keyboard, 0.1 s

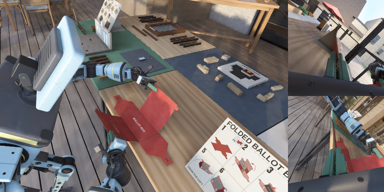R -96 666 514, -27 20 94, 47 -82 31, 3. L 120 640 818, 57 -7 -82, -75 -46 -48, 3. Base. Camera 1587, 5 64 76, 100 -8 0

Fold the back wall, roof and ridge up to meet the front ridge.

R> d5 r6 w3 k2 j3 x3 L> a5 r3 s3 i2 l4 x2
